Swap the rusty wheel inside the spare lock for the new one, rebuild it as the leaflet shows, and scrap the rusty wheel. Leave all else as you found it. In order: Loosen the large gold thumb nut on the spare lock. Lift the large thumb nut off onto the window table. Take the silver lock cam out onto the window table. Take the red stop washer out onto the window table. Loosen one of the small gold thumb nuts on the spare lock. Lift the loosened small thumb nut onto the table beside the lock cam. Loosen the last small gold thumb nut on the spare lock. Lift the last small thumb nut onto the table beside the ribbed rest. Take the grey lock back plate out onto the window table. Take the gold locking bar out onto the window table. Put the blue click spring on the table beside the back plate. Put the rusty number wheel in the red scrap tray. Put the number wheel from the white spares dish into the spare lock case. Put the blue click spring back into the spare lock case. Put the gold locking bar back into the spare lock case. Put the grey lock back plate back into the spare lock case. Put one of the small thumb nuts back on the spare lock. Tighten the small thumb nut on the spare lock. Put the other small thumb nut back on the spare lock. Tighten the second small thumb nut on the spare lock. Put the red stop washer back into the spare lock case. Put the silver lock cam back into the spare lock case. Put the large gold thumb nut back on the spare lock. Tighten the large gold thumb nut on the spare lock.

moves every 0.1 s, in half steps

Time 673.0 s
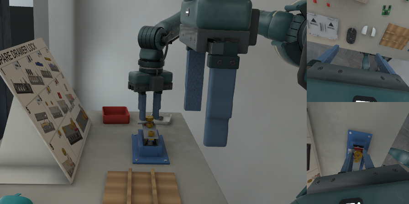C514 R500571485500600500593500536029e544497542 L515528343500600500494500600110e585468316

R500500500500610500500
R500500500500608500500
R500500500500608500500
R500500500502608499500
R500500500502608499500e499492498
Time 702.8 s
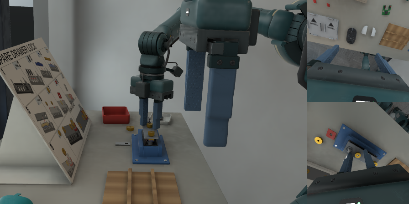C514 R501574478500600500575500434034e540495537 L515528343500600500494500600110e585468316

hold
hold
hold
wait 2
R498500501500500500466
R498500504
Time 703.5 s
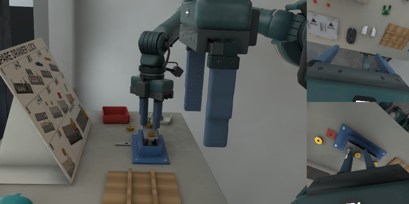C514 R501574478500600500575500434028e540495537 L515528343500600500494500600110e585468316

hold
R500500500500492500500
R500500500500454500500
R500500500500416500500
R500500500500400500500
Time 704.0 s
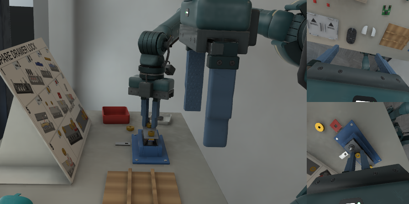C514 R501574478500600500596500471016e541496537 L515528343500600500494500600110e585468316

R500500500500396500500
R502500499500396500500e500500500
R502500499500396500500
R502500499500396500500
R500500500499396498500
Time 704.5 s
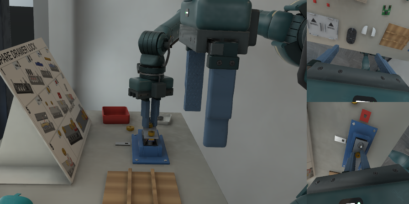C514 R501574478500600501577500564016e540497538 L515528343500600500494500600110e585468316

R500500500499396498500e500500500
R502500499497396500500
R503500500498396501500
R503500500500396500500
R501500502499396498500
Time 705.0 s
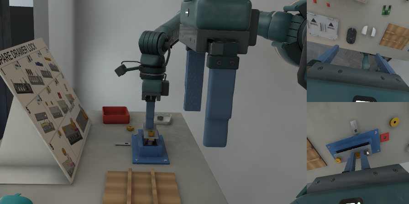C514 R501574478499600501500499600016e541499538 L515528343500600500494500600110e585468316

R501500502499396498500e500500500
R501500502500398500500
R501500502500404500500
R501500502499438498500
hold
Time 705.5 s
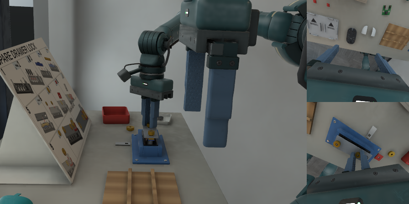C514 R501574478500600500424500565016e541500538 L515528343500600500494500600110e585468316

hold
hold
R501500502500500500510
R501500502500500500506
hold
